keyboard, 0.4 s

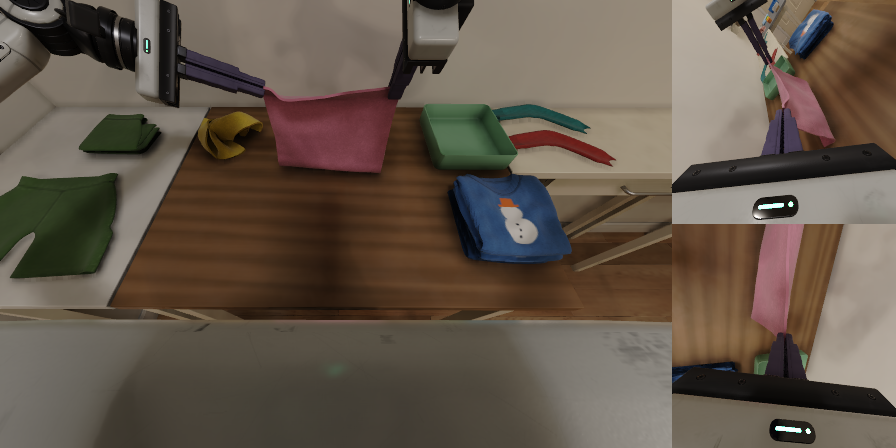R 107 215 418, 0 89 46, 1 -46 89, 3. L -143 217 425, 88 43 21, -16 67 -72, 3. Base. Head 0 58. Camera 422, 0 85 53, 100 0 0

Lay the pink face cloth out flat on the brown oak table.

R> f34 s26 x2 L> a1 f34 s26 i6 e6 j2 x3
